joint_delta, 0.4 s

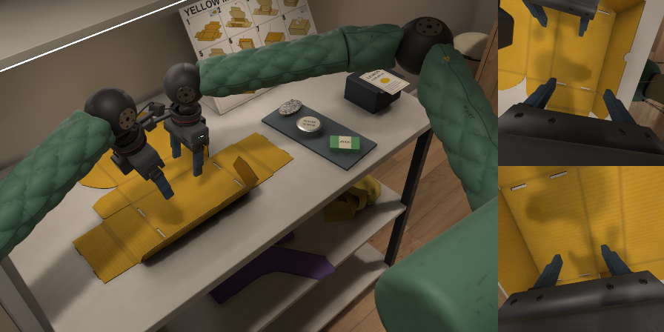R joints 107 27 -102 96 107 -78 -32, 789 11 61, -1 11 -99, 99 14 1, 73. L joints 99 46 -83 112 104 -87 -15, 711 120 129, 3 -24 -97, -99 -13 0, 89. Torso joints 445. Camera 2 328 841, 61 -38 -69, -55 -83 -3

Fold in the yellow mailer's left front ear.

R481517509570490552551526 L522543503617517457576497
